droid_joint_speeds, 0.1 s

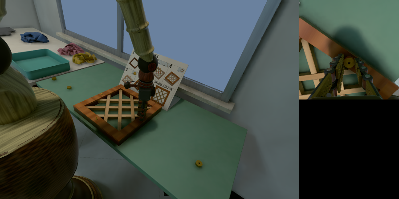R joints 33 19 34 103 0 23 24, 434 -266 65, 0 0 -100, -84 -54 0, 26. Torso joints 249. Base. Camera -67 -546 567, 73 37 -57, 52 -85 12

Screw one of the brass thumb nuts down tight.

[0.05, -0.03, 0.03, 0.01, 0.20, -0.04, 2.03, 0.88, 0.000, 0.000, 0.000, 0.00]
